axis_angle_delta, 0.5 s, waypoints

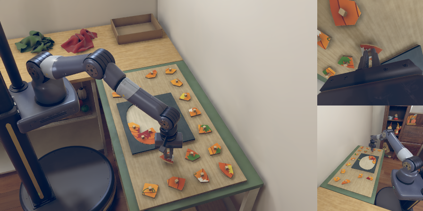R 369 -568 859, 0 0 -100, -85 53 0, 11. Base. Camera -106 -1264 1915, 39 63 -67, 85 -53 0

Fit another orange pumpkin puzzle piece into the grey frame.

position: 3.0 5.4 2.6; rotation: 0.00 0.00 1.00 32.0; gripper: 0.0
base: 0.0 0.0 0.0
